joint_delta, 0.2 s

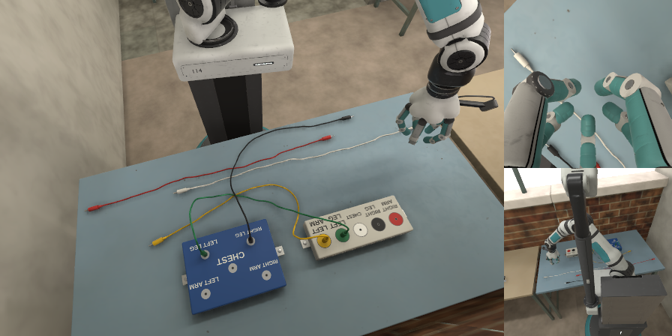R joints -59 38 96 1 35 140, 376 529 944, 9 17 -98, 16 -98 -15, 36, tips 0 -26 147, 24 -8 147, 15 21 147, -15 21 147, -24 -8 146. Torso joints 719. Base. Camera 731 74 1522, -46 0 -89, 9 99 -5

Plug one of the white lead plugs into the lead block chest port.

R454542452507521532499t500500500i500500500m500500500r500500500l500500499 B500500500
